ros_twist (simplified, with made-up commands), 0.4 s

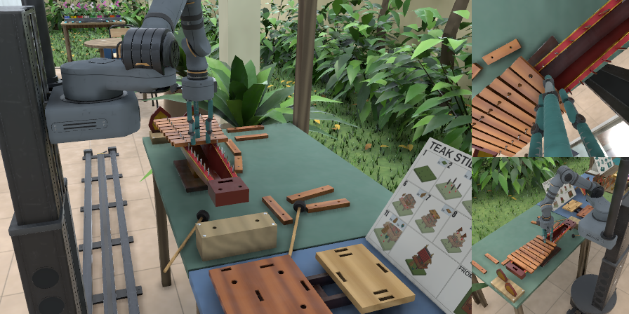R 365 237 145, 0 0 -100, 0 -100 0, 41. Base. Camera 82 -1052 614, 28 88 -38, 95 -30 0

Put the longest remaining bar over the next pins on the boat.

twist: {linear: {x: -0.001, y: 0.000, z: -0.001}, angular: {x: 0.01, y: 0.02, z: 0.00}}
gripper: {position: 0.051}
cmd_vel: {linear: {x: 0.000, y: 0.000}, angular: {z: 0.000}}
